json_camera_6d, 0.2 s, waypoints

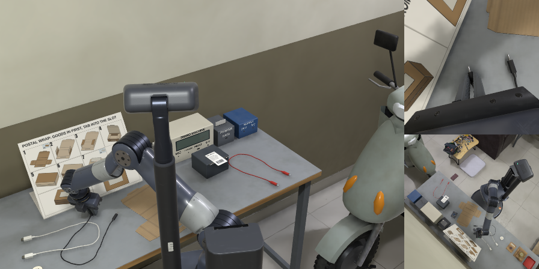R -418 294 1843, 12 59 80, 96 15 -26, 11. Base. Camera 1241, -2 -85 -53
{"arm": {"position": [-0.418, 0.294, 1.843], "rotation": [0.269, -0.796, 0.543, 0.955, 0.148, -0.256], "gripper": 0.011}, "base": [0.000, 0.000, 0.000]}

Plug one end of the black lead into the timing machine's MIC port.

{"arm": {"position": [-0.414, 0.277, 1.835], "rotation": [0.265, -0.796, 0.544, 0.956, 0.146, -0.253], "gripper": 0.000}, "base": [0.000, 0.000, 0.000]}
